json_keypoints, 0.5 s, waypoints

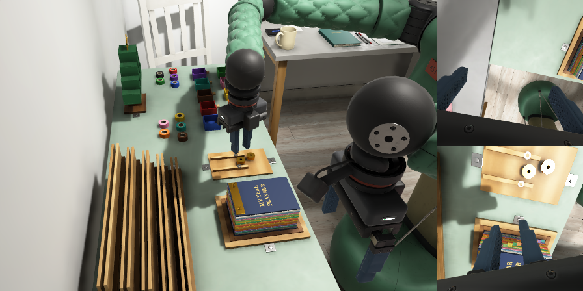R 779 77 120, 0 0 -100, -94 -34 0, 24. L 745 478 256, -1 0 -100, -8 -100 0, 110. Camera 1006 752 684, -19 -76 -62, -97 24 1
{"right": {"points": [779.2, 76.7, 240.4, 799.9, 84.3, 120.4, 758.3, 69.3, 120.5]}, "left": {"points": [746.0, 477.9, 376.4, 740.1, 412.9, 256.6, 750.5, 542.5, 256.3]}}

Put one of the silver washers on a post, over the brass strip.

{"right": {"points": [765.0, 36.9, 233.8, 787.1, 36.5, 113.8, 742.9, 37.3, 113.8]}, "left": {"points": [746.0, 478.0, 376.4, 740.2, 413.0, 256.5, 750.5, 542.6, 256.3]}}
